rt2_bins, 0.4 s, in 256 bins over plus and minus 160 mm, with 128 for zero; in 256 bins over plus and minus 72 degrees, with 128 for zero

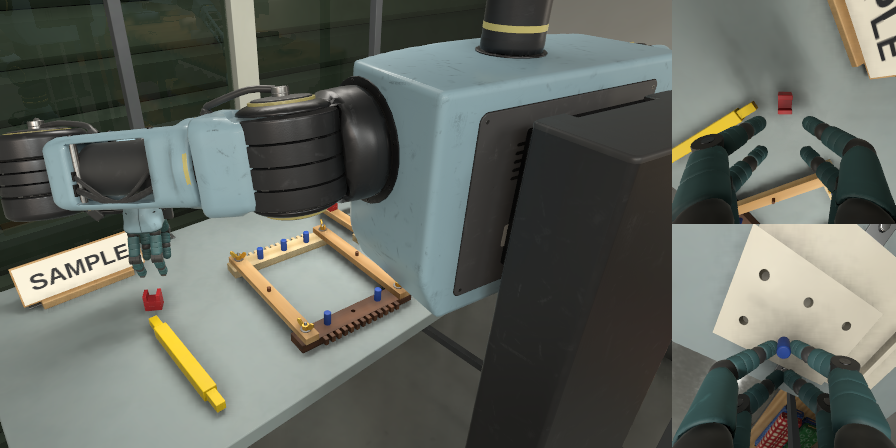R 386 -496 36, -1 0 -100, 66 -75 0, 9, tips 19 -13 131, 19 13 131, -19 5 131, -19 -6 131. L 529 316 109, 0 0 -100, 93 -36 1, 36, tips 19 26 131, 19 -26 131, -19 -26 131, -19 26 131. Base. Camera -305 405 641, 75 -43 -50, -50 -87 1

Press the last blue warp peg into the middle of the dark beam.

0 126 136 169 128 128 128 255 128 128 128 128 128 128 128 128 128 128 128 128 128 128 128 128 128 128 172 128 128 128 128 128 128 128 128 128 128 128 128 128 128 128
